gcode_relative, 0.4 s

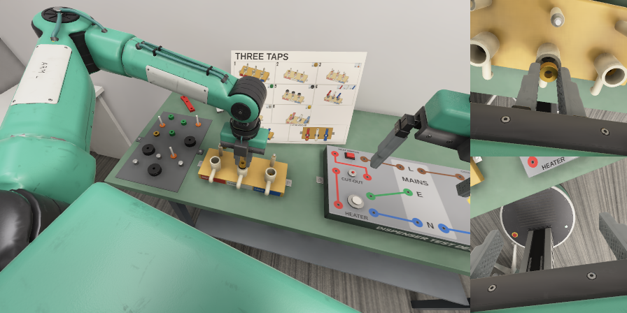R 395 -155 288, 0 0 -100, 0 -100 0, 110. L 434 155 92, -1 0 -100, 18 -98 0, 20. Base. Head 25 52. Camera 123 32 544, 55 26 -79, 43 -90 0

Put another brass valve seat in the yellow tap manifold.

T2 G91 G1 X0.3 Y1.8 Z-0.9 A0.0 B0.0 C0.0 S17.5
